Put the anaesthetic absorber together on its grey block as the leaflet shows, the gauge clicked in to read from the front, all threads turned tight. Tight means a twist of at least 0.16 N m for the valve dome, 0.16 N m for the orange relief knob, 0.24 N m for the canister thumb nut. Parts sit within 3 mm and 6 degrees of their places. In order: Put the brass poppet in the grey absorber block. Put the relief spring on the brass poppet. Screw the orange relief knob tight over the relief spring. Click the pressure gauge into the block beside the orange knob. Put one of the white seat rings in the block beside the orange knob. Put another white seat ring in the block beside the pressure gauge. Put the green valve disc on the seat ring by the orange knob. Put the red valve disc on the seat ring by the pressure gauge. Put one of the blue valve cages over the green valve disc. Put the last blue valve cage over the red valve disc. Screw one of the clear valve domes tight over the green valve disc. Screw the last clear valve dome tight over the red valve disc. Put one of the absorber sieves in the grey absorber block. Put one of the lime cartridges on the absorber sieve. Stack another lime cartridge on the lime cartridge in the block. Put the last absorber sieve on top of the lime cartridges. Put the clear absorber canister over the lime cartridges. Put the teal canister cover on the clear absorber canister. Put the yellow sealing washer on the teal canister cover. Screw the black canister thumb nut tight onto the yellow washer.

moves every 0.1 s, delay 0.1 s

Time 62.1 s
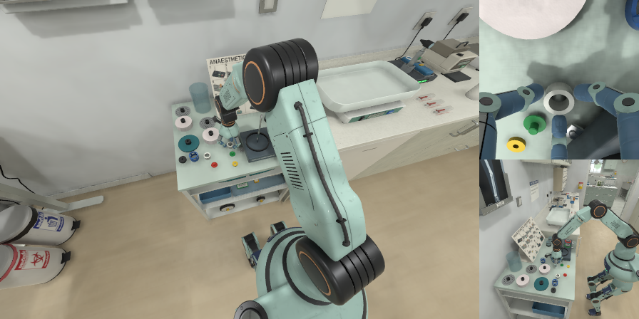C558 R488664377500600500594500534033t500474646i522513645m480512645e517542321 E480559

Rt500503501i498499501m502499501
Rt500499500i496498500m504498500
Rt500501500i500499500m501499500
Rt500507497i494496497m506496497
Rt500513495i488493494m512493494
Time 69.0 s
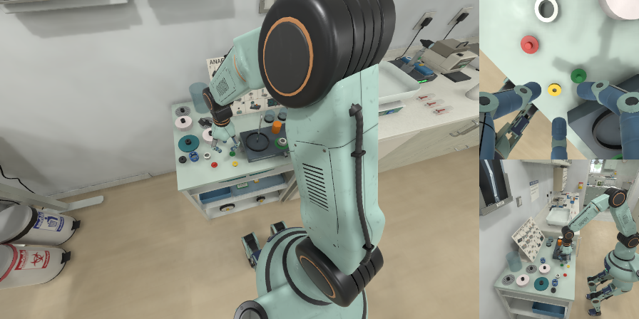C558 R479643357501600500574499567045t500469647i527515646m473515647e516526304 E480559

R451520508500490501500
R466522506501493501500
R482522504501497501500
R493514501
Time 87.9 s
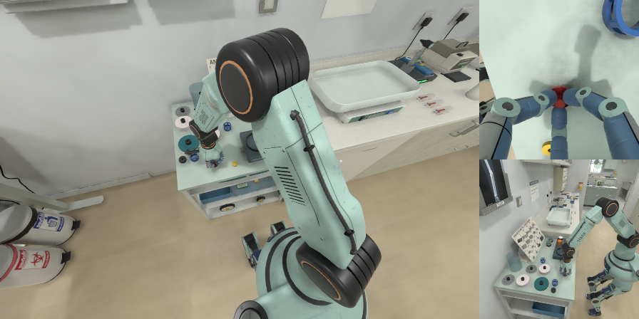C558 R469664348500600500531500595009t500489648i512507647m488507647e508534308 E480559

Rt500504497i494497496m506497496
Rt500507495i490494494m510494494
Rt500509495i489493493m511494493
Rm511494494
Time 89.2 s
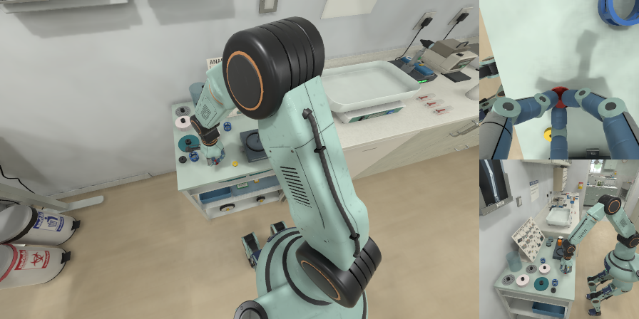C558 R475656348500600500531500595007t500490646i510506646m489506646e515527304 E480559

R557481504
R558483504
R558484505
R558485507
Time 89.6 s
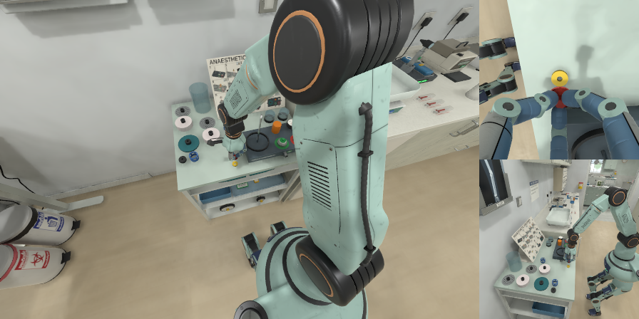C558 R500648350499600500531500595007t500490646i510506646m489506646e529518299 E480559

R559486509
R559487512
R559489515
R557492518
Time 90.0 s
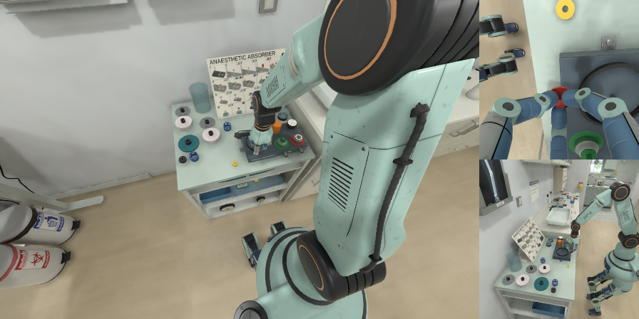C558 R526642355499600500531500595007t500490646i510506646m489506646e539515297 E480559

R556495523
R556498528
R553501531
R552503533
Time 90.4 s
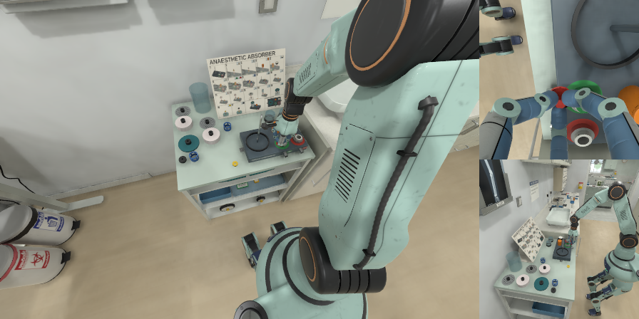C558 R551640365499600500531500595007t500490646i510506646m489506646e547518303 E480559

R551504534
R542508528
R527516518
R513516510
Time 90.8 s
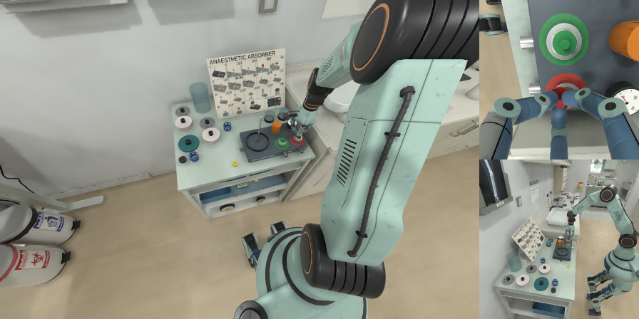C558 R570643378500600500531500595007t500490646i510506646m489506646e555526313 E480559

R504508504
hold
hold
R500500500
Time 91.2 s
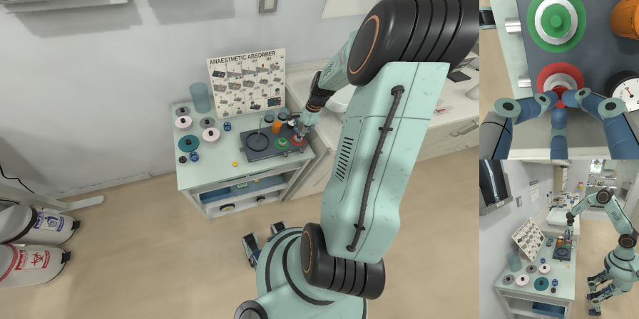C558 R573646379500600500531500595007t500490646i510506646m489506646e556527315 E480559

R501502500
R501506500
R501509501
R501509501
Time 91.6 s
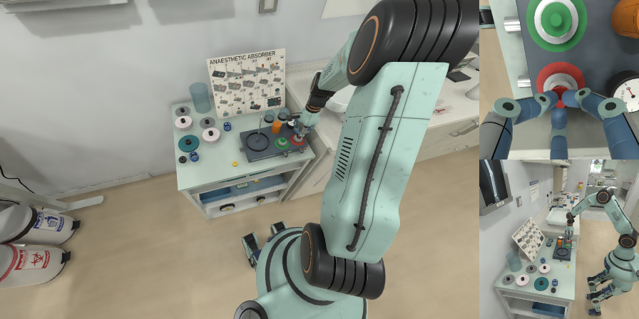C558 R573647379500600500531500595007t500490646i510506646m489506646e556528316 E480559

R500506500
hold
R500501500
hold
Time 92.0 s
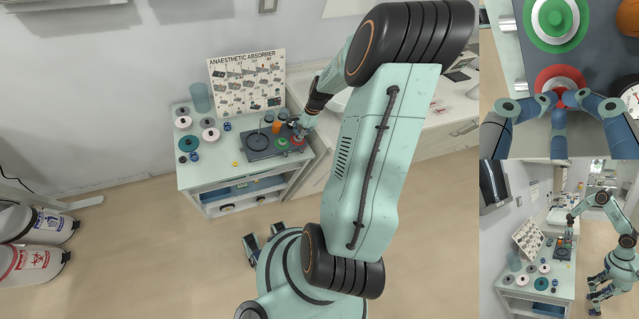C558 R573650379500600500531500595007t500490646i510506646m489506646e556529317 E480559

hold
Rt500504498i495497497m506498497
Rt500501500i499500500m501500500
Rt500498500i502501500m498501500
Rt500496500i503502500m496502500
Rt500493500i505503500m495503500
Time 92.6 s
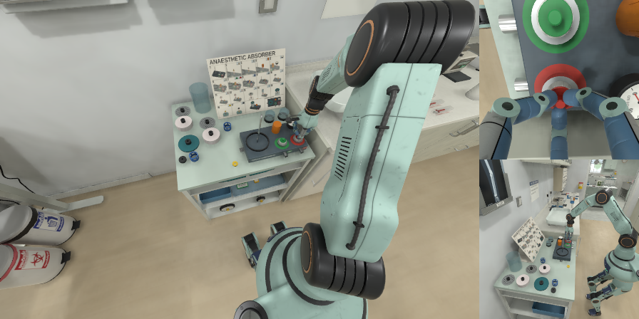C558 R573650379500600500531500595012t500488646i512507646m487507646e556529317 E480559

Rt500493500
Rt500496500i502501500m498501500
hold
R499493499t500488500i510506500m490505500
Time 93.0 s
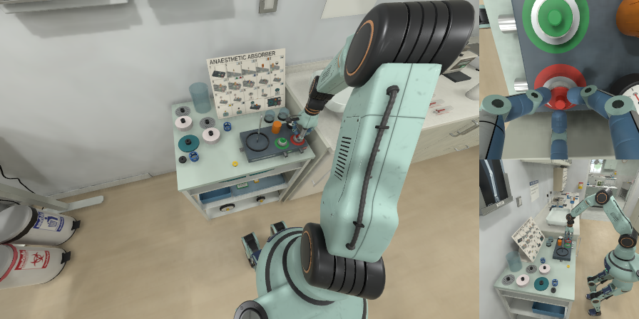C558 R573650379500600500531500595021t500481646i516509646m484510646e556529317 E480559

R497481497t500483500i515508500m485508500
R487475489
R472477476
R459481468
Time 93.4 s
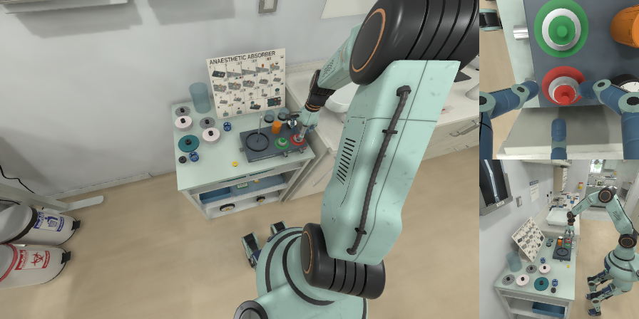C558 R567641374500600501531499595053t500465646i530517646m470517646e552522309 E480559

R452486467
R448490471
R445493475
R443497480
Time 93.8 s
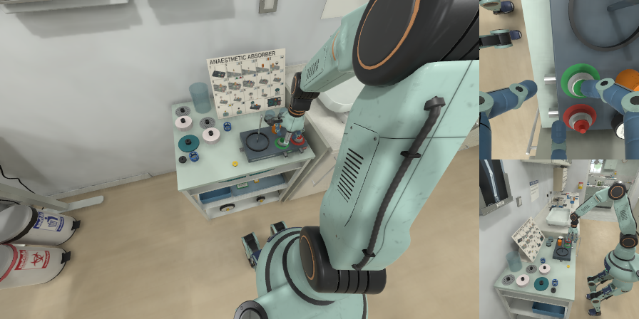C558 R544636361501600501531499595055t500465646i531517646m469518646e544514297 E480559

R442499484
R441501489
R440503493
R439505496
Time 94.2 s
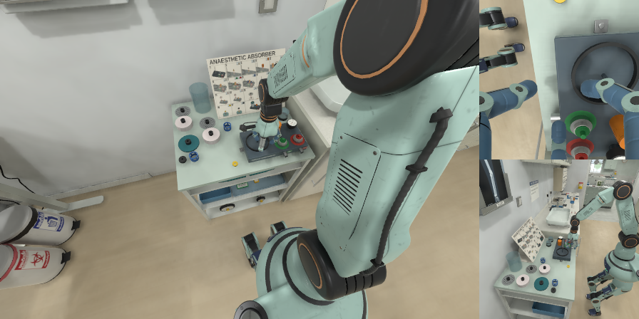C558 R519636356501600501531499595055t500465646i531518646m469518646e536514295 E480559

R438507498
R440509501
R440510503
R440510504
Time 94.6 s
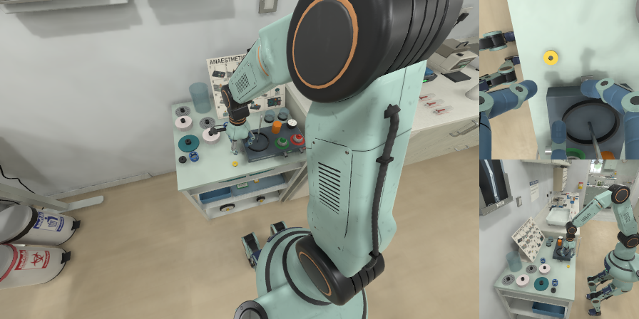C558 R492639355501600500531500595055t500465646i531518646m469518646e525519300 E480559

R439510504
R440510504
R440510505
R441511505
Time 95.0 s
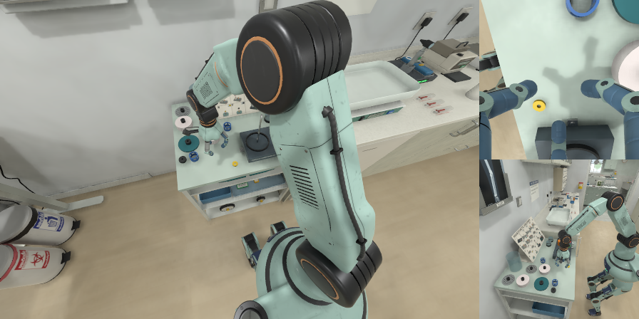C558 R466643357501600500531500595055t500465646i531518646m469518646e511529305 E480559

R441511504
R451514504
R469519503
R485517501
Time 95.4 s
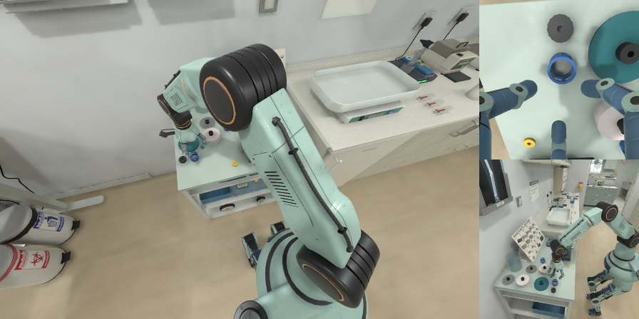C558 R446650358501600500531500595055t500465646i531518646m469518646e499541309 E480559

R495508500
hold
hold
R500507500
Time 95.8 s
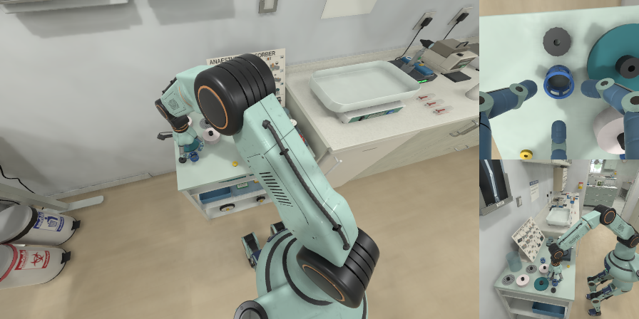C558 R444652358500600500531500595055t500465646i531518646m469518646e498542309 E480559

R499513500
R499516500
R499516500t500504500i497498500m504498500
R500516500t500504499i495497499m505497499
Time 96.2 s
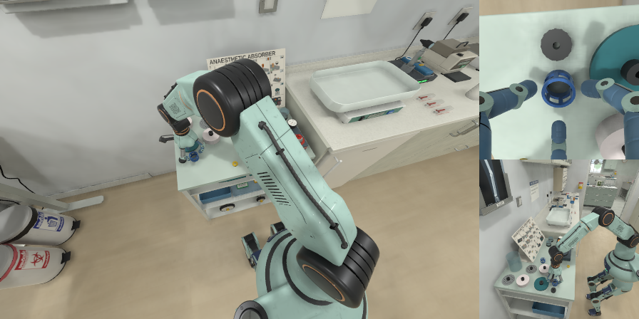C558 R444658358500600500531500595053t500466646i530517646m470517646e496546311 E480559

R500513500t500503500i497499500m503499500
R500508500t500505499i493497498m506497498
Rt500499501i500500501m499501501
Rt500499501m499501501
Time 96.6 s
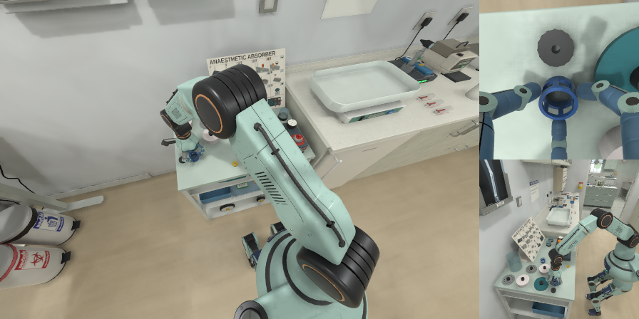C558 R444662358500600500531500595044t500469646i526515646m474515646e496548311 E480559

Rt500503501i498499501m502499501
Rt500505500i496498500
Rt500506500i495497500m504498500
Rt500501500i499499500m500499500
Rt500507498i492495497m508495497
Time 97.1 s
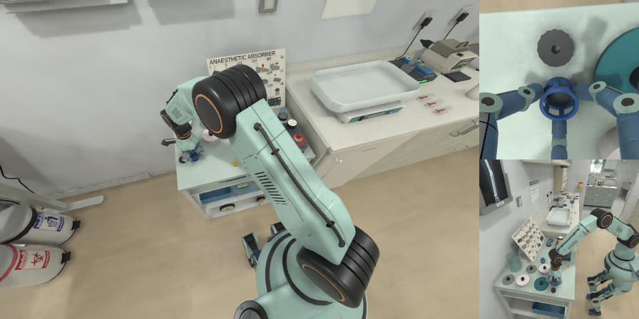C558 R444662358500600500531500595040t500472647i524514647m475515647e496548311 E480559

Rt500513495i484491493m516491493
Rt500517492i479488489m521488490
hold
hold
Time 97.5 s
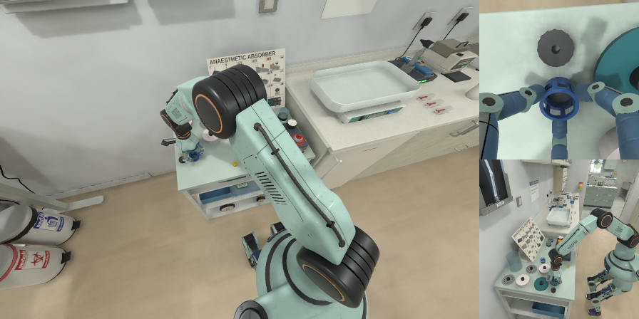C558 R444662358500600500531500595036t500475646i522513646m477514646e496548311 E480559

Rt500515494
hold
R501498500
R503488499
R509479499
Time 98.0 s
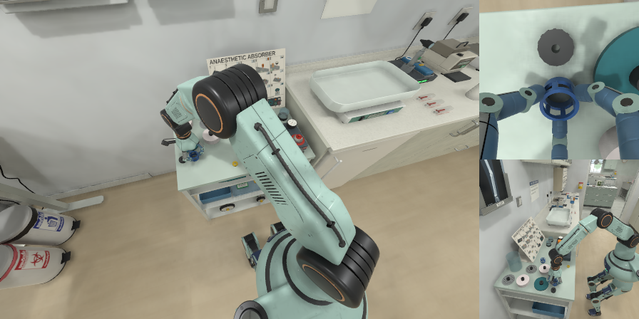C558 R444660358500600500531500595036t500475646i522513646m477514646e497546311 E480559

R527479496
R546484494
R555488494
R557490493500500499500
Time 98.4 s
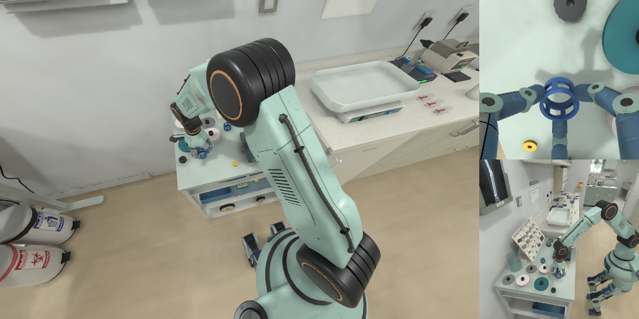C558 R461652356499600500531500595036t500475646i522513646m477514646e507534308 E480559

R558490492
R557490493
R558490494
R558490494
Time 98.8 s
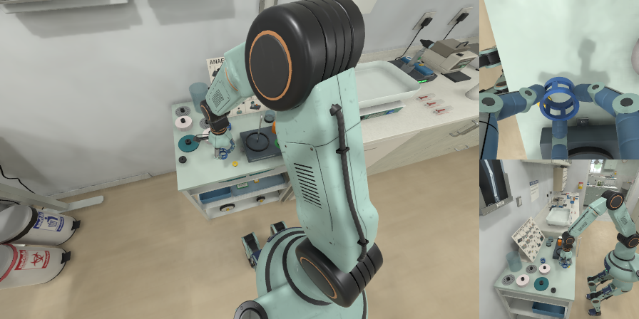C558 R487648353500600501531499595036t500475646i522513646m477514646e521523303 E480559

R557490495
R557490497500500498500
R557490500
R558490504
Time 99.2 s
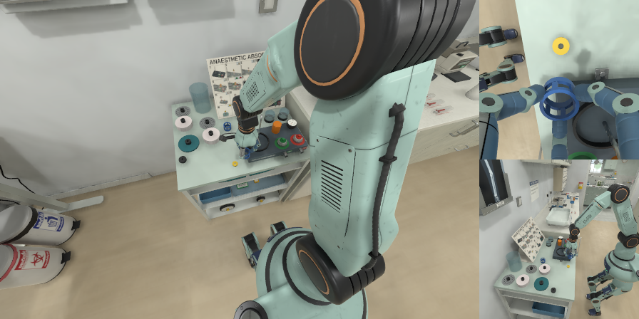C558 R512644352500600501531499595036t500475646i522513646m477514646e533516297 E480559

R557490510
R554491516
R551491526
R547492534t500514494i480490490m518487490
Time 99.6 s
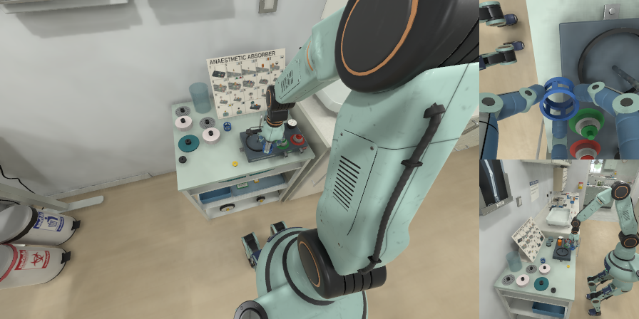C558 R536639359501600501531499595036t500475646i522513646m477514646e541515297 E480559

R542495540
R536500539
R523511526501500499500
R510519511
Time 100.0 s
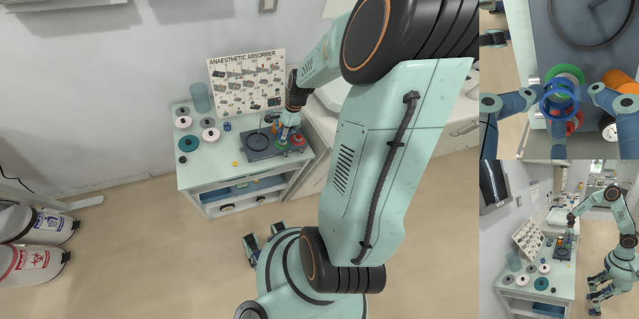C558 R551640373501600501531499595036t500474646i522513646m477513646e546520307 E480559

R502515503
R500505501
hold
hold
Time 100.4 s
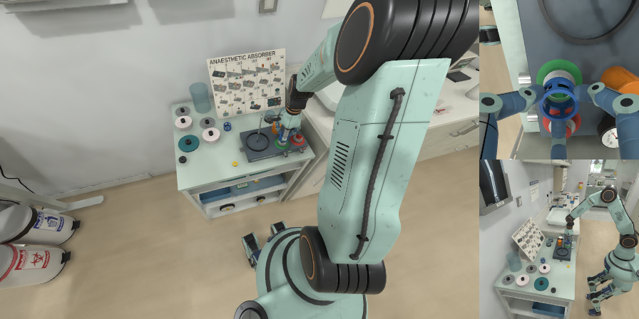C558 R552644374502600501531498595036t500474646i522513646m477513646e547522309 E480559

R500503501
R501507501499500500500
R501508501t500515494m519489490
R500508501
R500509500
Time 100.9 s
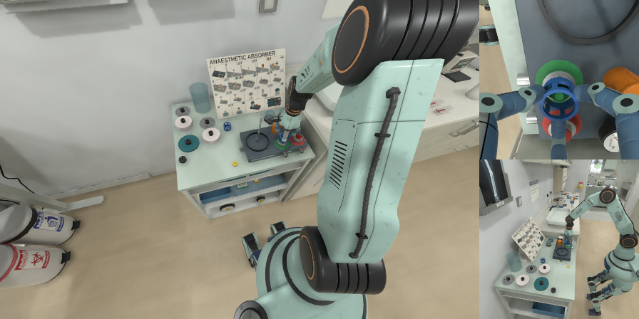C558 R553646374502600500531499595036t500474646i522513646m477513646e547524312 E480559

R500509499
R500505500
hold
hold
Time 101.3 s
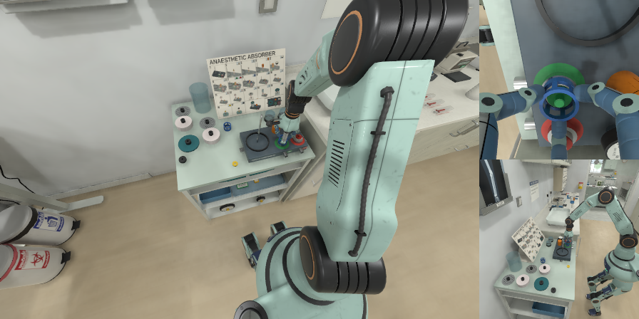C558 R553649374502600500531499595036t500474646i522513646m477513646e547525313 E480559

Rt500509497i487493495m512493495
Rt500503499i496498499m504497499
Rt500499500i501501500m499500500
Rt500497500i502502500m498501500
Rt500497500i503502500m497502500
Ri502501500m498501500
Rt500498500i502501500
Ri502501500
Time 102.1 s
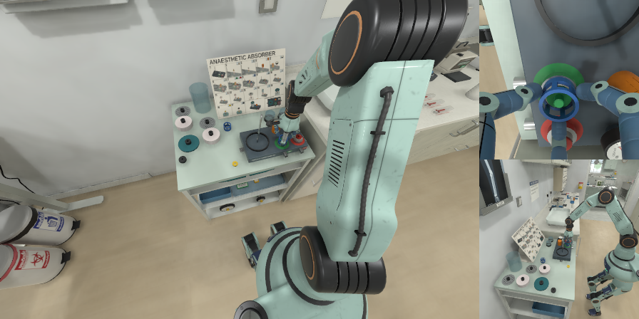C558 R553649374502600501531499595045t500469646i526516646m473515646e547525313 E480559

R500498500t500495500i505502500m496502500
R500487500
R499474503
R494463513
R487460526
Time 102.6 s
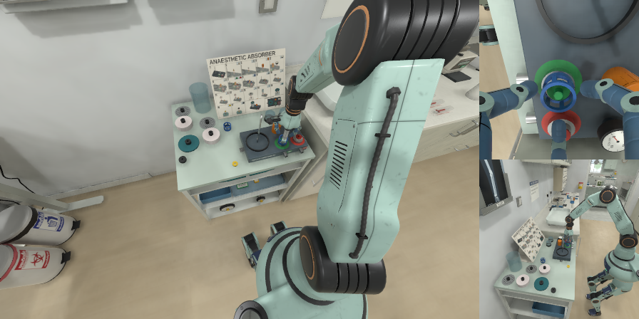C558 R552641376502600501531499595054t500465646i530517646m470517646e546522309 E480559

R479471538
R472484547
R464494546
R457500541500500501500
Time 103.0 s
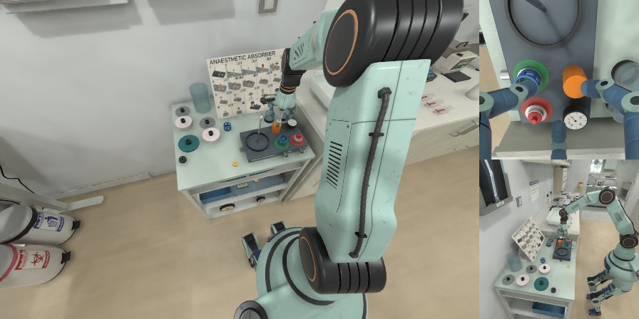C558 R542630393502600500531499595054t500465646i531517646m470517646e542529317 E480559

R451505531
R446509523
R445513515
R443516509
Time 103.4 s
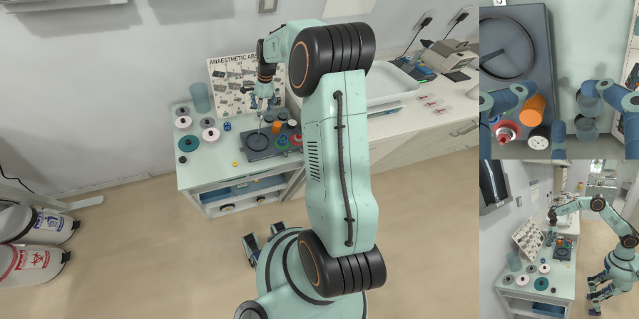C558 R519632405501600500531500595054t500465646i531518646m470517646e532541326 E480559

R444517505
R443518503
R446522503
R453526502500500502500
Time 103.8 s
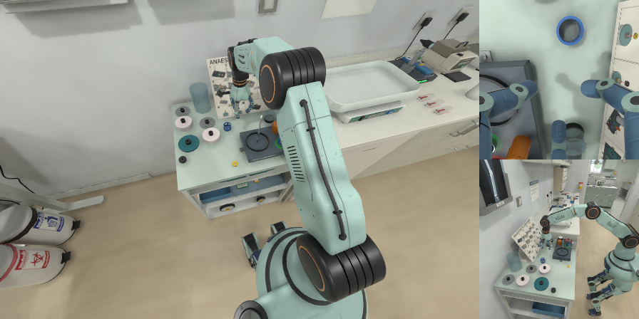C558 R494640407501600500531500595054t500465646i531518646m470517646e520553330 E480559

R469528501
R486525501
R496516500
hold
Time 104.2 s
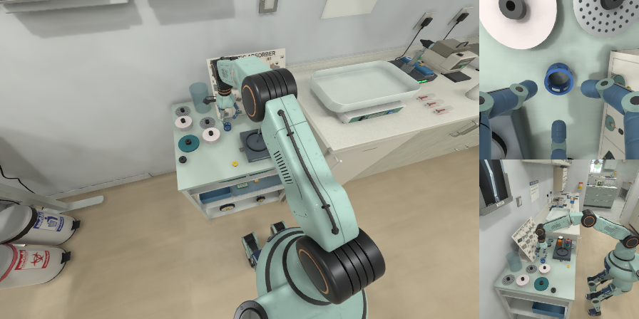C558 R483651408500600499531501595054t500465646i531518646m470517646e516561333 E480559

hold
hold
R500506500
R500513500
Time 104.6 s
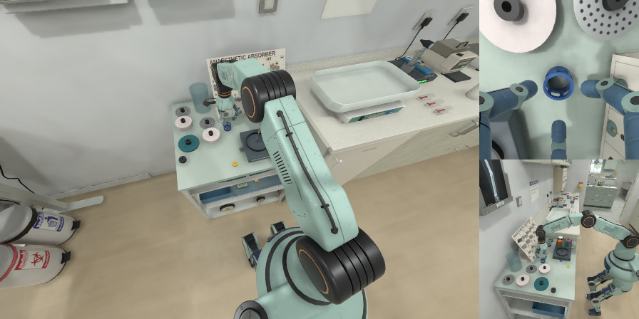C558 R483652408500600500531500595054t500465646i531518646m470517646e516561333 E480559

R500516499
R501517499t500503500i497498500m503499500
R500515500t500504499i495497499m505497499
R500513500t500503500i497499500m502499500
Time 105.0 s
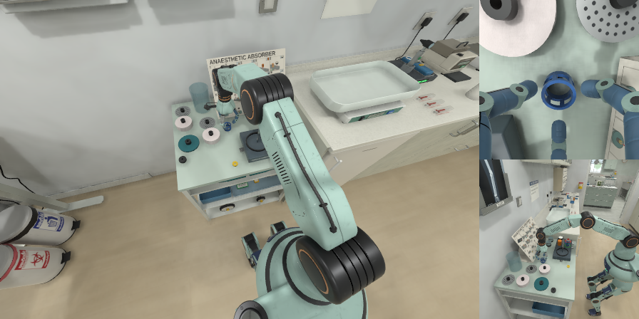C558 R483659408500600500531500595051t500466646i529517646m471517646e515565334 E480559

R500507500t500505499i494497498m506497498
R500502500t500499501i500500501m499501501
Rt500504499i493496498m507496498
Rt500503501i498499501m502499501
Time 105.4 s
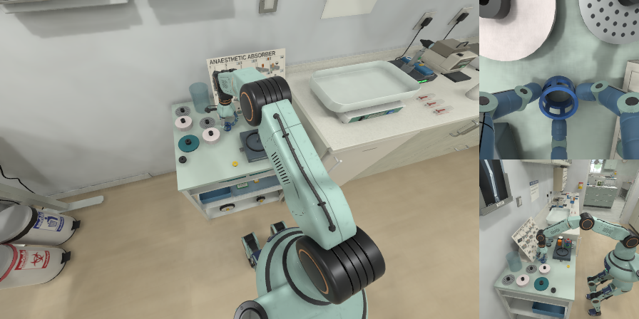C558 R483662408500600500531500595044t500469646i525515646m474515646e515566334 E480559

Ri497498501
Rt500501500i498499500m502499500
Rt500507497i489494496m510494496
Rt500513494i482490491m517490492
Rt500514494i482489490m518489491
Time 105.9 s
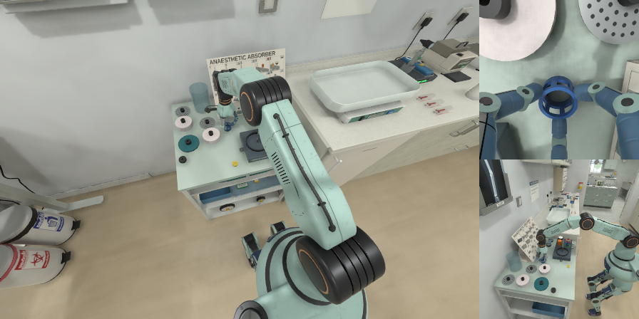C558 R483661408500600500531500595037t500472646i522513646m477513646e515566334 E480559

hold
hold
R501488500i484490492
R505476499m518491492
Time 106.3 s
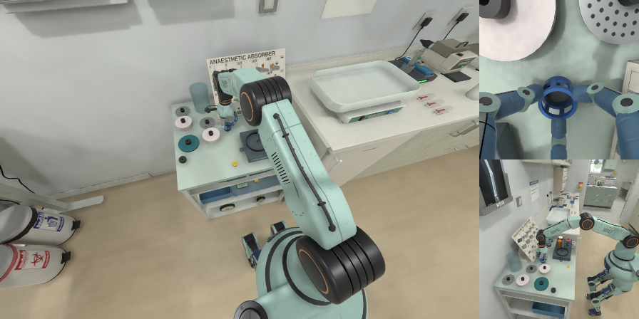C558 R483661408500600500531500595036t500473646i521512645m477513645e515564334 E480559

R520469497
R535468495
R546473493
R552478491
